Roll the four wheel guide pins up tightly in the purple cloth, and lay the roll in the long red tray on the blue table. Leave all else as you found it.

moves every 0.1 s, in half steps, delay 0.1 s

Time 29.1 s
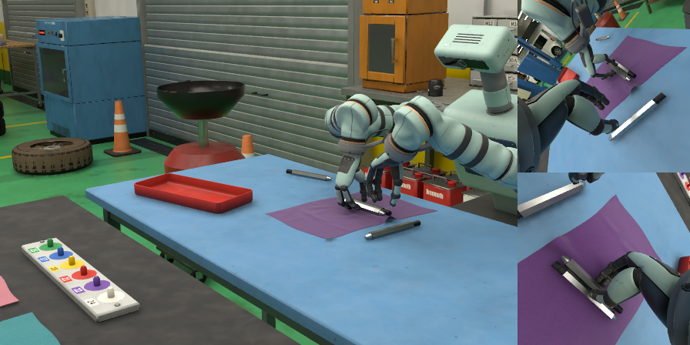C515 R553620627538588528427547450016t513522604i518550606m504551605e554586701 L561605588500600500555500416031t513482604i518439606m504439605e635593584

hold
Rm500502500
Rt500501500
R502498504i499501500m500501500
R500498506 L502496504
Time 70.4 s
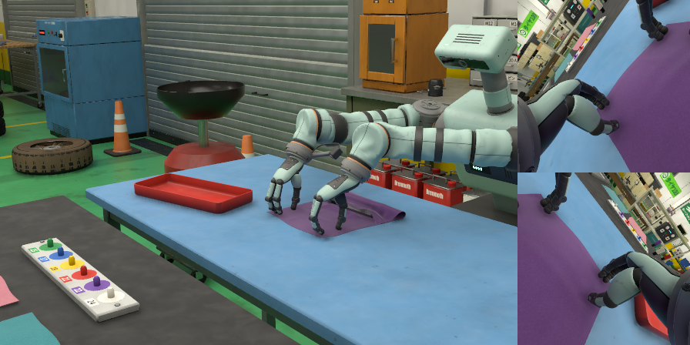C515 R512622627499600499423498437030t513517604i518560605m503560605e547594714 L533621593498600500592502540030t513483604i518440605m504439605e629582591

Rt500504500i500496500m500495500 L504504501t500497500i500505500m500504500
R503504503t500504500i500496500m500495500 Lt500496500i500505500m500504500
Ri500496500m500495500 L502504501i500505500m500504500
R502502501t500504500i500495500m500495500 L504504501t500497500i500505500m500504500
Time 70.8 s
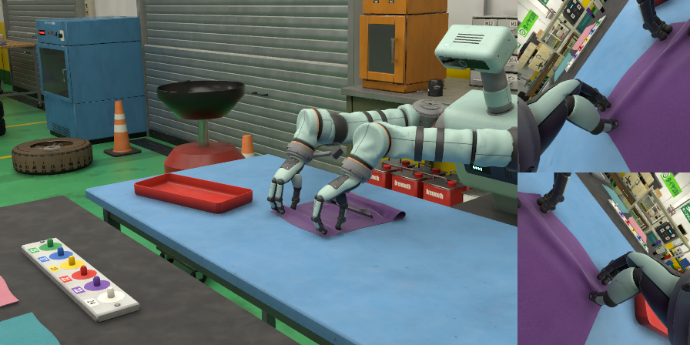C515 R512622628498600499423498437022t513520604i518555605m504554605e547594714 L534621593498600500592502540022t513480604i518446605m504444605e629582590

R502502501t500504500i500495500m500495500 Lt500497500i500505500m500504500
R503502503500500500500t500504500i500495500m500495500 L503504500t500497501i500506500m500504501
R503502503t500505500i500495500m500495500 L504504501t500496501i500506500m500504501
R503502503i500495500m500495500 Lt500495500i500506500m500505500
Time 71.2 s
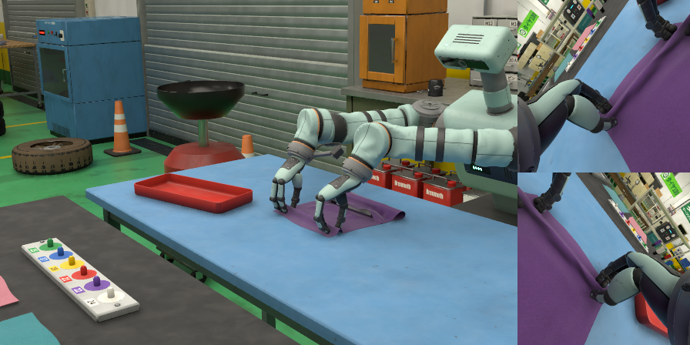C515 R513622628499600499423498437013t513523604i518549605m504547605e547594715 L534621593498600500592502540014t513477605i518453606m504449606e630582590

Rt500504500i500495500m500495500 L503506500t500494500i500506499m500506500
R503502503t500505500i500495500m500495500 L504506501t500494499i500507498m500506499
Ri500495499m500495500 Lt500494500m500506500
Rt500505500i500494499m500496500 Lt500495500m500505500
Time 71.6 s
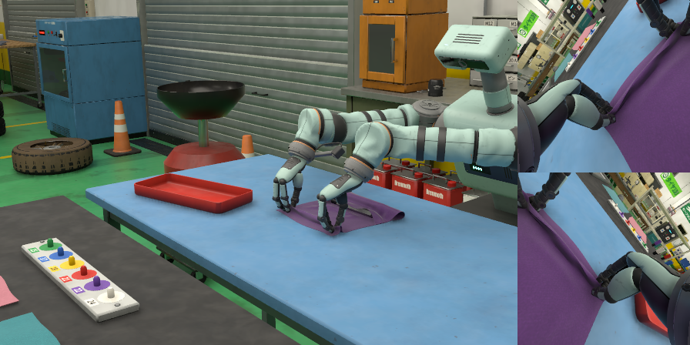C515 R513622628499600499423498437000t513528604i518542605m504540605e547594716 L535621593498600500592502540001t512471605i518460605m504456605e631581589

Rt500505500 Lt501500500m500505500
Rt500506500 Lt501492498i499504499m500503499
Rt501509497i499495498m500496498 Lt502478491i498513494m500506496
Rt503523490i498486493m501492495 Lt504467483i497520489m501510493
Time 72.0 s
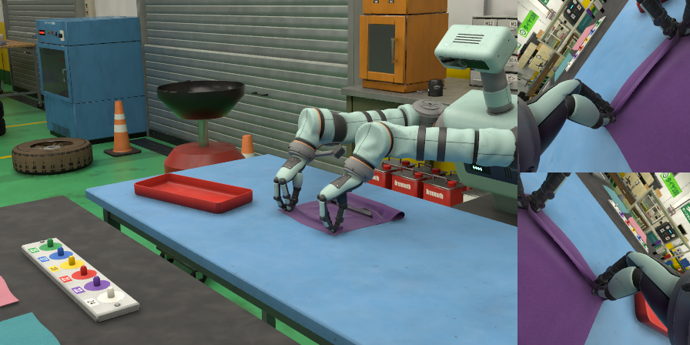C515 R513621628499600499423498437000t512529605i518541605m503540606e547594716 L535621593498600500592502540000t513471605i518460605m504460605e631581589

Rt505535481i497478487m502487492 Lt505463479i497523486m501511493
Rt505537479i497477486 Lt505464480
Rt505536480
R500502503 Lt505464480
R503492505 L506496502498500499500
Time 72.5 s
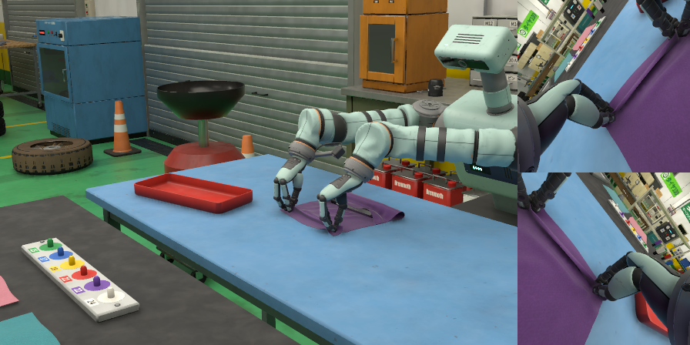C515 R514622628499600499423498437000t512531604i518540605m503538605e547594715 L535621593498600500592502540000t513470605i518460605m504461604e631581589

R509474508501500498500 L513476506500500497500t505463480
R516454509 L518456510
R522444511501500498500 L521446512501500498500
R519454511 L517456511m501510494
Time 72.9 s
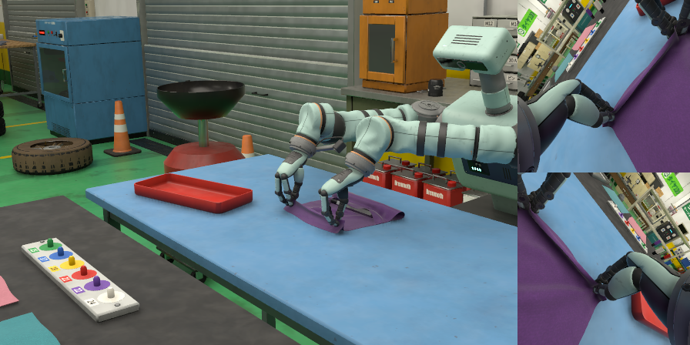C515 R515617629499600499423499437000t512532604i518540605m503538605e546591716 L536617594499600500592501540000t513469605i518459605m504462604e632579589

R509478508 L509478505i496525485
hold
Lt505464479
hold
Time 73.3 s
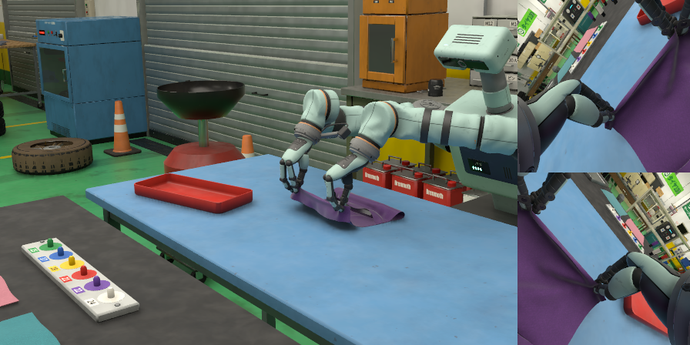C515 R517611631500600500422500437000t512532604i518540605m503538605e546588717 L538612596500600500592500540000t513469605i518459605m503463604e633576589

hold
hold
hold
hold
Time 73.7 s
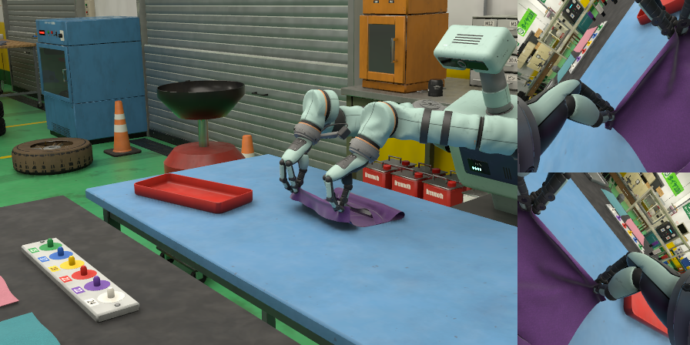C515 R517611631500600500423500437000t512532604i518540605m503538605e546588717 L538611596500600500592500540000t513469605i518459605m503463604e633576589

R521480510500496500500 L522482511500498500500
R540462521500494500500e497478516 L543464523500494500500
R554448530 L557450532
R560448538 L563446537
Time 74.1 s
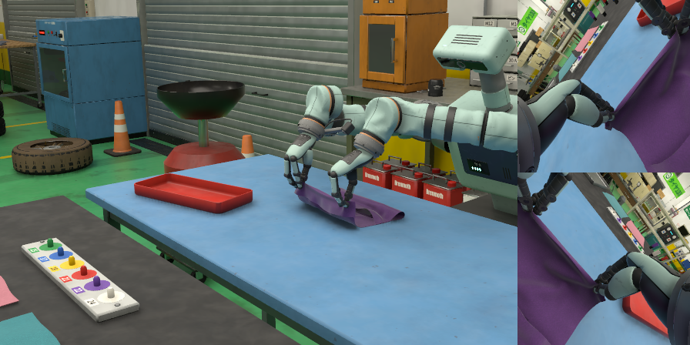C515 R521608632500600500424500435000t512532604i518540605m503538605e546586719 L542608598500600500591500542000t513468605i518459605m503463604e636573587

R566460543 L567458541
R569474545 L569472545
R572494545503498497500 L572490548
R572512545504498495500 L573508546503500497500
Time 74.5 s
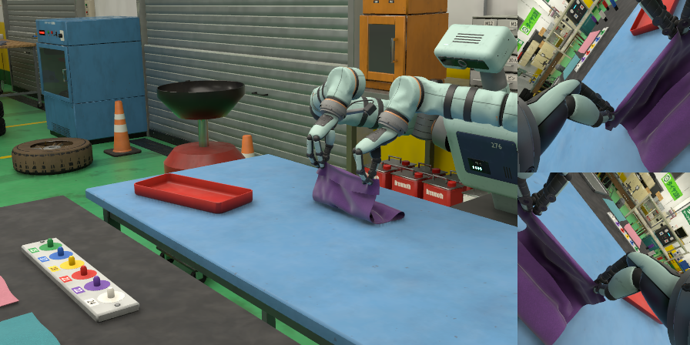C515 R535599641499600499424499435000t512532604i518540605m503538605e545579728 L557600607499600500591501542000t513468605i518459605m503463604e645565584

R568526544505500494500 L570524544504500493500
R561536539505500494500 L563536540505500491500e521496491
R551542533504500493500 L551542533504500493500
R541544526505500491500 L541544526504500493500
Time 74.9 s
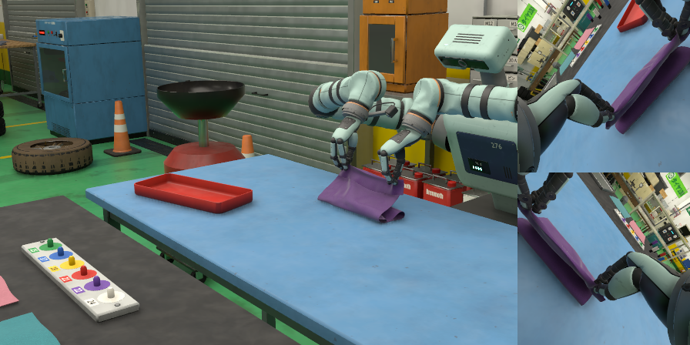C515 R551606652502600501425503434000t512532604i518540605m503538605e544578736 L573606617503600502591497542000t513468605i518459605m503463604e653563580

R530546520506500492500 L532546521505500491500
R524546515506500492500t505533481 L526546516506500492500t504465480
R514542509506500490500t504525488i498485492m501495496 L515542507506500492500t503473487i497516491m501503497
R505536504506500490500t501507497i500504500m500508500 L506536502506500490500t501492496i499499499m500491500
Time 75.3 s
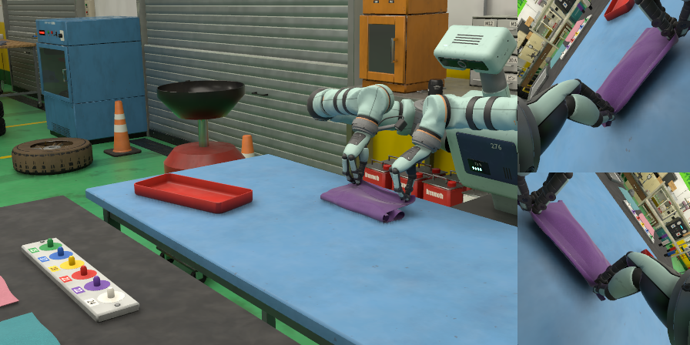C515 R557616655507600505425508435000t512532604i518540605m503538605e544581738 L579616621507600505590491542000t513468605i518459605m503463604e653565579

R503520503t500494500i500513500m501514500 L503520503t500506500i499490500m500485502
R509504505t500491500i500514500m501514500 L509504505t499509500i499487500m499486501
R521496512t500489501i500513499m501511500 L521496512t499511501i499487500m499489501
R527496518t500494500i500505500m500505500 L529498519t500505500i500490499
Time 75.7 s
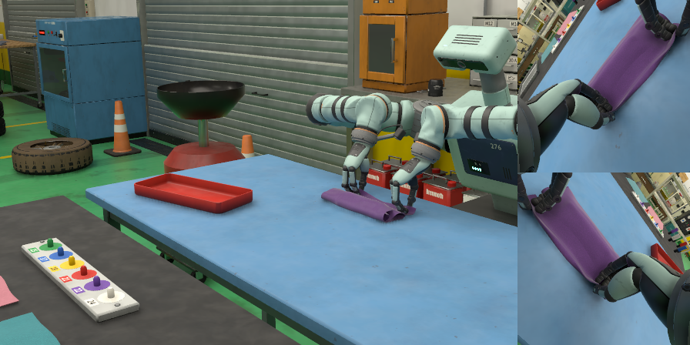C515 R558621656512599507425514435009t512529604i518550605m503550605e543583738 L580621622512599508590486542008t513471604i518451605m504450605e652568579

R530496520t500498500 L530498520i500494499m500498500
R533498520 L533498520
R534498521 L534498521i500499500
R534496521i500499500 L534498521i500502501m500500501
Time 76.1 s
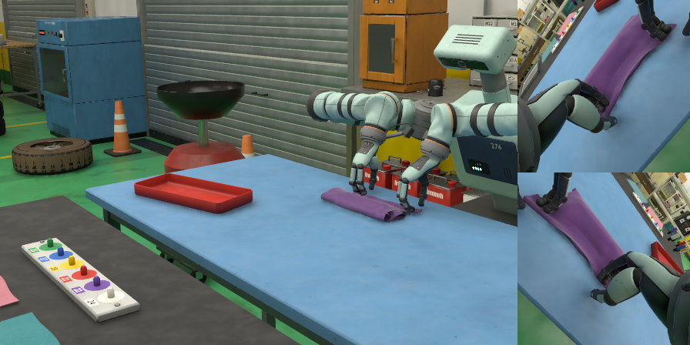C515 R565621661511599507425513435019t512523604i518555605m503555605e544580740 L587621627511599507590487542021t513476604i517440604m503445605e655565579

R533496520 L533498523i500504501
R531494519t500496500i500504500m500504500 L530496520t500506501i500498501m500494501
R519484511t500491500i500510500m500510500 L519486511t500511501i500490500m500487500
R503472503t500486500i500515500m500514500 L506474502t500516500i500485500m501480499
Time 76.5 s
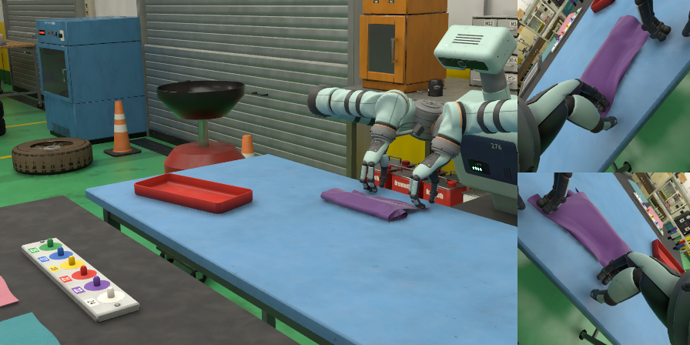C515 R571621665511599507425513435020t512523604i518556605m503556605e544578741 L593621631511599507590487542022t513477604i517442605m503443606e656563579

R498466499t500483500i500517500m500517500 L498468499t500518500i500484500m500482499
R494468498t500483500i500516500m500516500 L495468496t500515500i500487500m500487500
R477476496494502500500i500510500e497512513 L484474481503498505500m500494500
R458484494487506500500 L474484465505494510500m500498500
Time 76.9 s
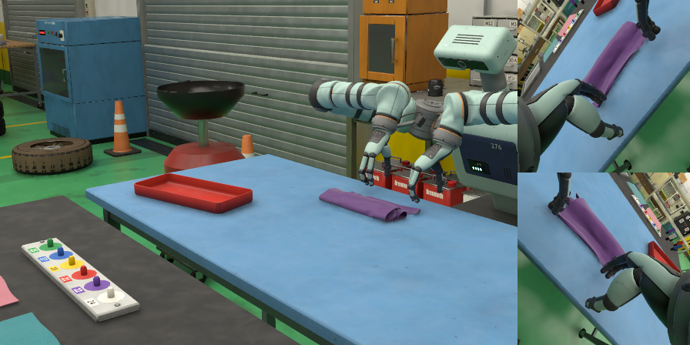C515 R571615665511599508425514435058t512505604i518575605m503575605e545574741 L593615630512599508590486542061t513497605i518423606m504422605e657560580

R447488489486508498500 L468488454505492512500
R442488488484508500500 L466486450506492515500
R439486488483508501500 L464486449507492516500
R441484489483508501500 L466486450507492516500
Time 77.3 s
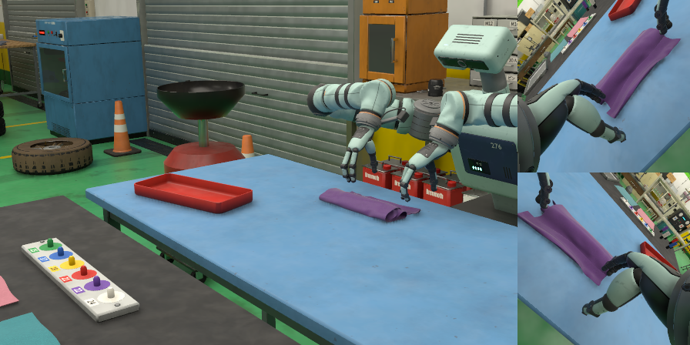C515 R559612662513599497422508438069t512499604i518580605m503580605e544579747 L586612621502599513588492546068t513501605i518420606m504420605e662564576

R440486491483510501500 L466486450507490516500
R440486491483510501500 L465486452507490516500
R445488490483508501500 L468488454506492515500
R452490491486506501500 L473488461505494512500
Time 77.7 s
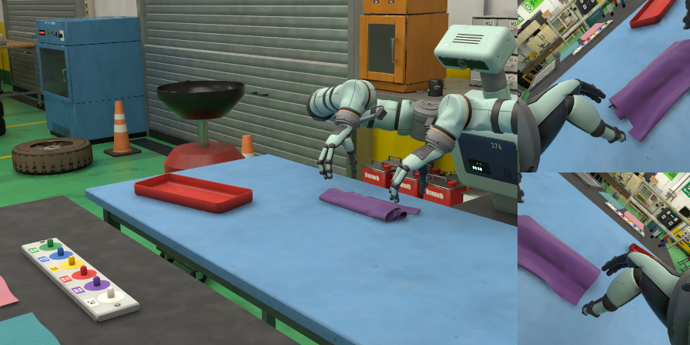C515 R545609659512598483418500443069t512498604i518580605m503580605e544583751 L577609610490598518585500552068t513501605i518420606m504420605e666569574

R473492495492504501500 L485492477504496508500
hold
hold
hold
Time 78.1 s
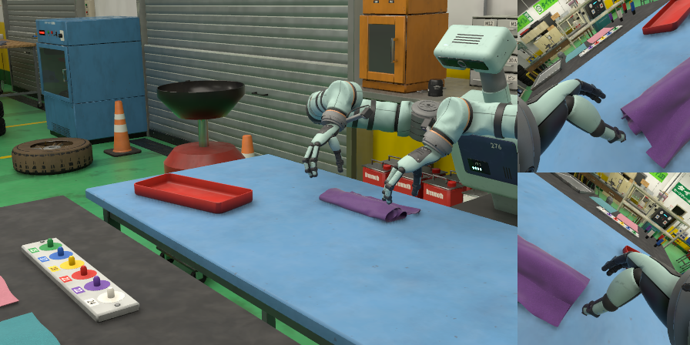C515 R538608657511597477416497446069t512498604i518580605m503580605e544585752 L573608604483596520584503554068t513501605i518420606m504420605e667571573

R497518497494496498500 L503518503505496504500
R492540494490492494500 L505540504510494506500
R493544496491494492500 L505544504510494506500
R496538499492496494500 L503538503506496505500
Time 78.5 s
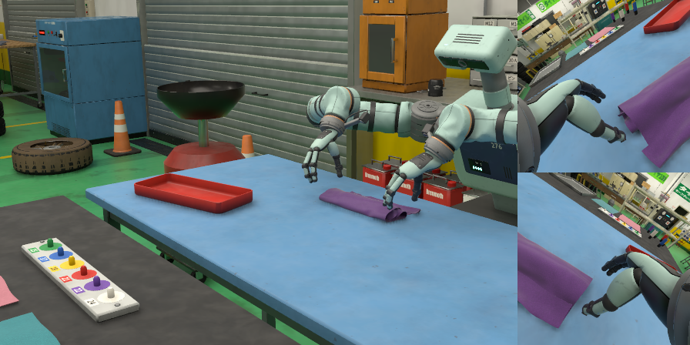C515 R538613656514595473418496443069t512498604i518580605m503580605e544589754 L573613604480595523582503557068t513501605i518420606m504420605e668573572

R501530498 L502530504
R505524497 L500524506502500501500
R509514489 L495514512
R514502483 L490504518
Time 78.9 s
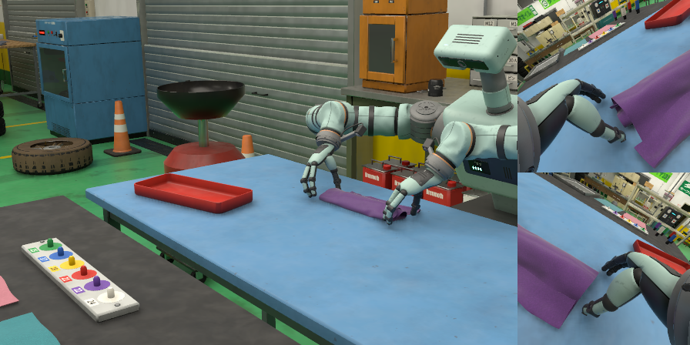C515 R537620655517594470419497442069t512498604i518580605m503580605e544595756 L573621605477594526581503558068t513501605i518420606m504420605e668577571

R515498482 L489500519
R515498482 L488500521
R515498482 L488500521
R514496483t500505500i500496500m500497500 L489498519t500499500i500502500m500504501
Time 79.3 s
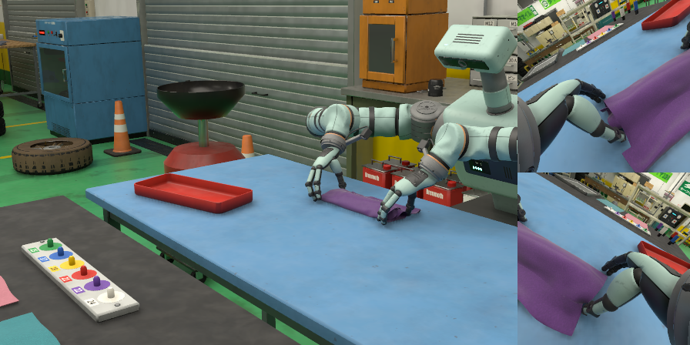C515 R540621651517594470419497442069t512498604i518580605m503580605e543595751 L570621609477594526581504558068t513501605i518420606m504419605e663578572

R509496489t500507500i500494500m500495500 L494498513t500497500i500504500m500506501
Ri500494500m500495500 L498498506i500504500m500505500
R502494501t500506500i500494500m500495500 L500496503t500497500i500504500m500505500
Rt500506500i500494500m500495500 Lt500497500i500504500m500505500
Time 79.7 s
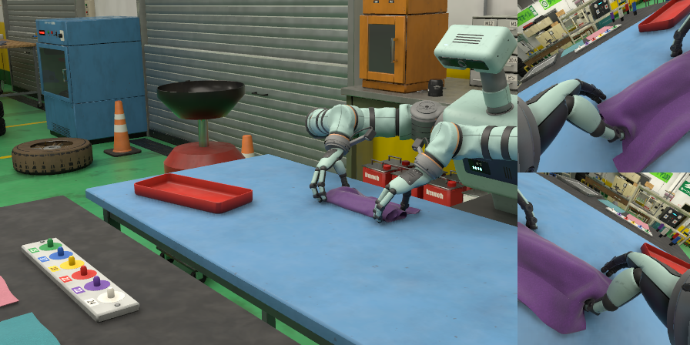C515 R542621649517594470419497442059t512504604i518574605m503576605e543595748 L568621611477594526581504558063t513499605i517424606m504422605e661577572

Rt500506500i500494500m500495500 Lt500497500i500504500m500505500
Rt500505500i500495500m500495500 Lt500497500i500504500m500505500
Rt500505500i500495500m500495500 Lt500497500i500504500m500505500
Rt500504500i500495500m500495500 Lt500497500i500504500m500505500
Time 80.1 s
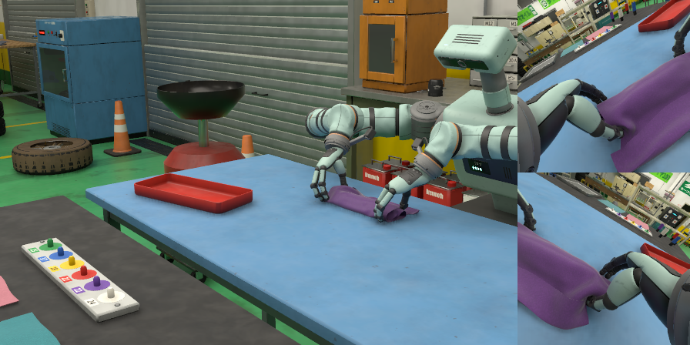C515 R542621649517594470419497442044t512511604i518567605m503569605e543595748 L568621611477594526581504558054t513495605i517429605m504429605e660577573

Rt500504500i500495500m500495500 Lt500497500i500505500m500505500
Rt500504500i500495500m500495500 Lt500497500i500505500m500505500
Rt500504500i500495500m500495500 Lt500497500i500505500m500505500
Ri500495500m500495500 Lt500496500i500505500m500505500
